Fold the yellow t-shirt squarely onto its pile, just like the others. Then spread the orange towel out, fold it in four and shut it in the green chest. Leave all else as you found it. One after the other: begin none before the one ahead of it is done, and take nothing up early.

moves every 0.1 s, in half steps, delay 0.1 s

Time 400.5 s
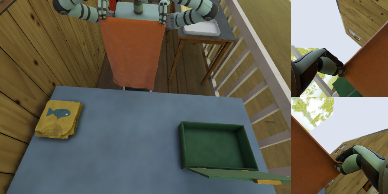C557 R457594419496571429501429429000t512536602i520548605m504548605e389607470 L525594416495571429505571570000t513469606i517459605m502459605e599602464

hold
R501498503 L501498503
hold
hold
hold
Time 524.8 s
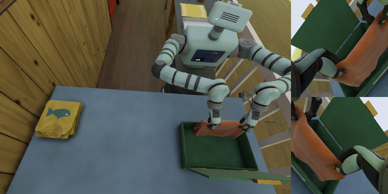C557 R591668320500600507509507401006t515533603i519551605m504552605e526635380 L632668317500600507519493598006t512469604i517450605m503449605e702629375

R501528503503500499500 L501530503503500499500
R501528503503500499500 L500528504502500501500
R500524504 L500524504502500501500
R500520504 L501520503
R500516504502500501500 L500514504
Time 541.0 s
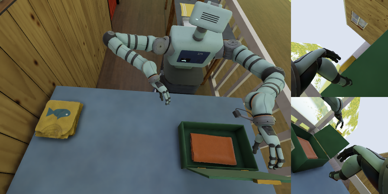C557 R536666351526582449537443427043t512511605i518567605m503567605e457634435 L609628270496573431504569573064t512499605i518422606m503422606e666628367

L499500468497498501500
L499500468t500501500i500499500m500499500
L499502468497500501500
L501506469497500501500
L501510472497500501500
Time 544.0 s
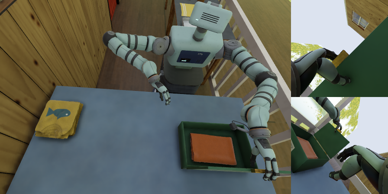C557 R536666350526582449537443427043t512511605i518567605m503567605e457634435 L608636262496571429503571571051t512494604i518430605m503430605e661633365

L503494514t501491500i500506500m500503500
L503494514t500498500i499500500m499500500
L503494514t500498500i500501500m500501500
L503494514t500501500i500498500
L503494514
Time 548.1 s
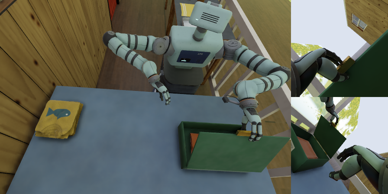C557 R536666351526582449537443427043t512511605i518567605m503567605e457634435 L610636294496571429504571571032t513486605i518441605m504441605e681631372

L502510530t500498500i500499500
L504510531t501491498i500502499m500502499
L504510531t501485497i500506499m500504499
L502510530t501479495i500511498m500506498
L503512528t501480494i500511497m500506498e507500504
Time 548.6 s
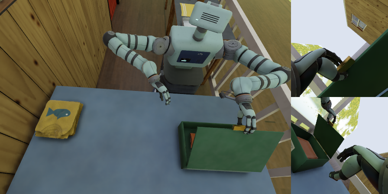C557 R536666350526582449537443427043t512511605i518567605m503567605e457634435 L611640302496571429504571571021t513478604i518445604m504444605e684633374

L503512528t499505502i500495502m500497501
L503512528t499512503i500492502
L503514528t499513503i500491502
L503516525t500509501i500497500
L503516525
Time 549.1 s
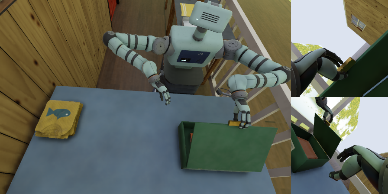C557 R536666351526582449537443427043t512511605i518567605m503567605e457634435 L611644309496571429504571571028t512482605i518441606m504442605e687634375

L503518525t500501500i500501500
L504518524t500498500i500501500
L504518524t500496500
L501518524t500494500
L502518523t500494499
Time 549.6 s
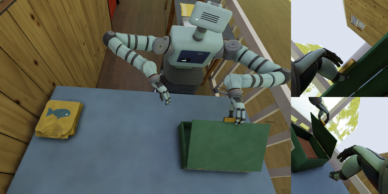C557 R536666350526582449537443427043t512511605i518567605m503567605e457634435 L612650316496571429504571571030t513485605i518442605m504442605e689637375

L502520523t500494499e500506500
L502522523t500494499
L503520521
L501522520m500499500
L501522520
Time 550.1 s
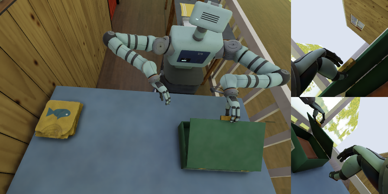C557 R536666350526582449537443427043t512511605i518567605m503567605e457634435 L612657321496571429504571570025t513480605i518442605m504442605e689640376

L501524520i500499500
L503524518
L503524518497500501500t500498499
L501524517
L502522516t500499499m500499500e498514499
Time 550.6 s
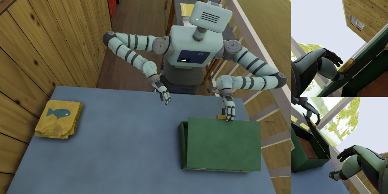C557 R536666350526582449537443427043t512511605i518567605m503567605e457634435 L612664326496570429504572570026t512480604i518441605m504441605e690645375

L503520514498500499500e498510499
L501518513
L501512510499500502500
L503506507
L501504506
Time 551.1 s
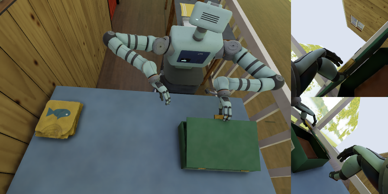C557 R536666350526582449537443427043t512511605i518567605m503567605e457634435 L612670328496569428504572569027t512481604i518441605m504440605e690649375

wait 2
Lt501499500
Li500499500
L501500506498500499500t501500501
L499506509497498498500t501501501i500498500m500498500
L499510509
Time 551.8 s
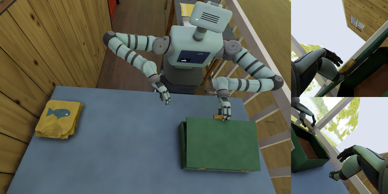C557 R536666350526582449537443427043t512511605i518567605m503567605e457634435 L612671329496568427504573568029t513482605i518440605m504440605e690650375

L501512510499500502500t501500500i500498500m500498500
L501514510499500502500
L501514510497500501500t500500499m500499500
L502514508t500501499i500498500m500498500
L502514508e500506500
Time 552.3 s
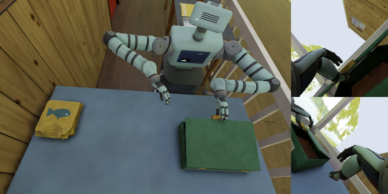C557 R536666350526582449537443427043t512511605i518567605m503567605e457634435 L612676331496567426503574567034t513485605i518438606m504438605e689655375

L502514508498500499500t500501500i500498500m500498500e498506499
L502514508t500501500i500497500m500498500e497510501
L502516508i500498500e497512501
L501514506499500502500t500501500i500498500m500498500
L501514506
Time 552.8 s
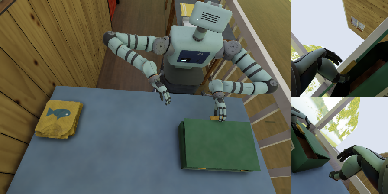C557 R536666350526582449537443427043t512511605i518567605m503567605e457634435 L612681332497566425504575566040t513488605i518435606m503435606e689658375

L502512504498500499500t500501500i500498500m500498500
L501510503498500499500
L501508503t500500499i500498500m500498500
L501506503
L501506503i500498500m500498500
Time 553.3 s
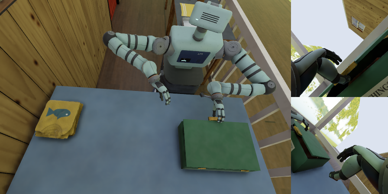C557 R536666350526582449537443427043t512511605i518567605m503567605e457634435 L612685332497565424504576565046t513491604i518432606m503432606e688661375

L501506503499500502500
L502506501t500499500
L502504501
L501502503498500499500t499500501i500499500m500499500
L501502503
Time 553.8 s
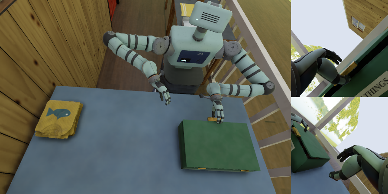C557 R536666351526582449537443427043t512511605i518567605m503567605e457634435 L612687332496565424503576565048t513492604i518431606m503431606e688663376

L502504501i500498500m500498500
L502504501
L502502501
L502502501t500497500e497494498
L502502501i500499500m500499500
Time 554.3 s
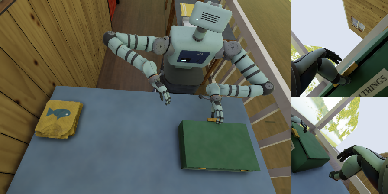C557 R536666351526582449537443427043t512511605i518567605m503567605e457634435 L612689332497565424504576564053t512495605i518429606m503429605e688664376

L502502501
L502504501t500498500i500498500m500498500
L502504501
L502502501
L502502501
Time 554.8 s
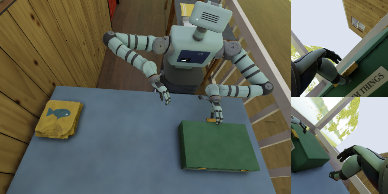C557 R536666350526582449537443427043t512511605i518567605m503567605e457634435 L612691332497565424504576564055t513495605i518427606m503427605e688664376

L501504498t500498500i500499500m500499500
L501504498t500499500
L502504501499500502500i500498500m500498500
L502504501t500502500
L502502501
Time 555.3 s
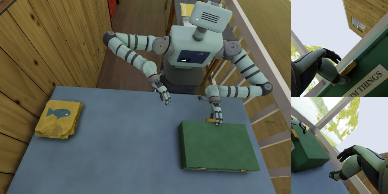C557 R536666350526582449537443427043t512511605i518567605m503567605e457634435 L612692331496564423503577564055t513494605i518426606m503426605e688665376

L501500503t500502500
hold
hold
hold
B496500500
B485500500
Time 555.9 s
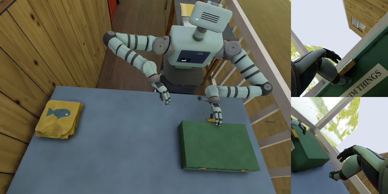C557 R536666350526582449537443427043t512511605i518567605m503567605e457634435 L612693331496564423503577564058t513496605i518425606m503425605e688665376

B471500499
R502492516497500501500 L501490513 B458500499
B448500500
L502494508498500499500 B445500500
B447500499
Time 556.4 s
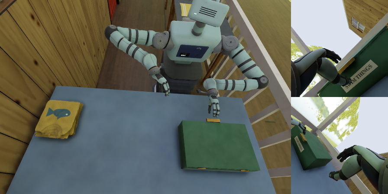C557 R537666368526582449537443427043t512511605i518567605m503567605e458633453 L613693349496564423503577564058t513496605i518425606m503425605e689666394

L500502493 B454500499
B466499500
B481500500
R500500493
hold
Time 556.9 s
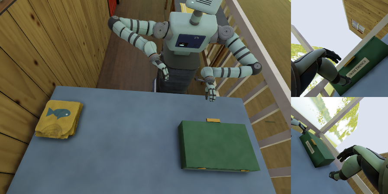C557 R537666391526582448537442427043t512511605i518567605m503567605e459635474 L614692372496564423504577563058t513496605i518425606m503425605e689665415

hold
hold
hold
hold
hold
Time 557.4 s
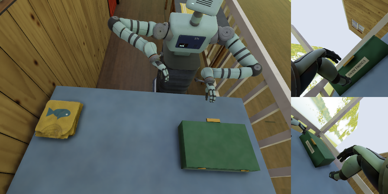C557 R538666390526582449537443427043t512511605i518567605m503567605e459634475 L614693370496564423504577564058t513496605i518425606m503425605e689665415

hold
hold
hold
hold
hold
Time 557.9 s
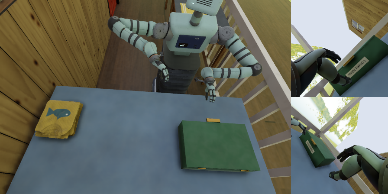C557 R538666390526582449537443427043t512511605i518567605m503567605e459634475 L614693370496564423504577564058t513496605i518425606m503425605e689665415

hold
hold
hold
hold
hold
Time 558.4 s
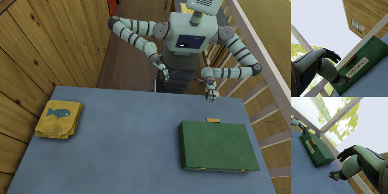C557 R538666390526582449537443427043t512511605i518567605m503567605e459634475 L614693371496564423504577564058t513496605i518425606m503425605e689665415

hold
hold
hold
hold
hold
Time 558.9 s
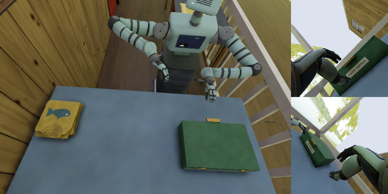C557 R538666390526582449537443427043t512511605i518567605m503567605e459634475 L614693371496564423504577564058t513496605i518425606m503425605e689665415

done
